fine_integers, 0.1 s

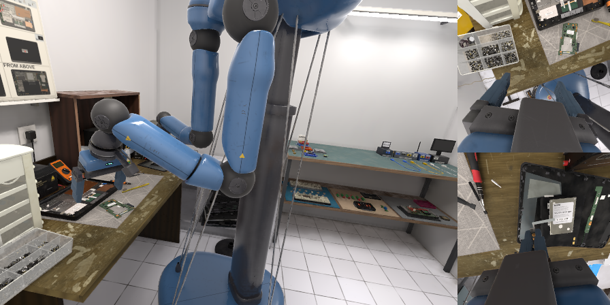R 217 -517 58, 5 -12 -99, -33 -94 10, 8. L 402 89 186, 21 -29 -93, -82 -57 0, 94. Base. Camera 273 712 491, -32 -90 -29, -95 31 10
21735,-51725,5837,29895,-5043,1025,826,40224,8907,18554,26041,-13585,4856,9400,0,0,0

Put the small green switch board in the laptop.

26810,-49377,6594,29429,-5142,2189,38,40211,8893,18565,26038,-13585,4860,9400,10,-1,2
